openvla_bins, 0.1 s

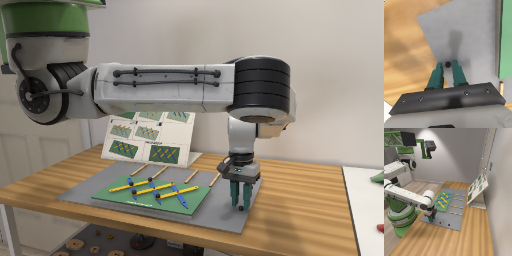R 141 212 868, 4 97 25, -87 -9 49, 25. Base. Camera 461, -4 -97 -25

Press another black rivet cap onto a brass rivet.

128 130 128 128 128 128 67 128 128 128
